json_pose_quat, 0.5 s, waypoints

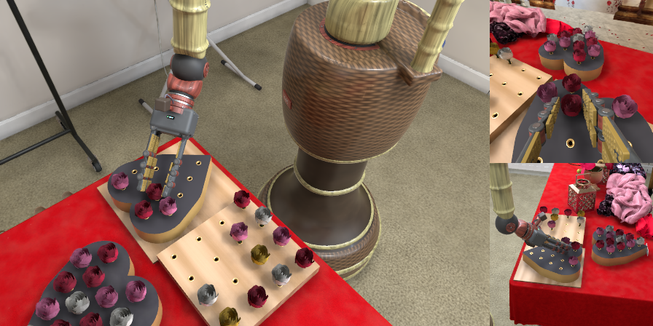R 597 216 86, 47 67 -58, 83 -55 4, 40. Camera 560 750 747, -19 -62 -76, -96 29 0
{"arm": {"position": [0.597, 0.216, 0.086], "rotation": [0.202, -0.778, -0.428, -0.413], "gripper": 0.040}}

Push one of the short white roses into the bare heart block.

{"arm": {"position": [0.588, 0.213, 0.126]}}
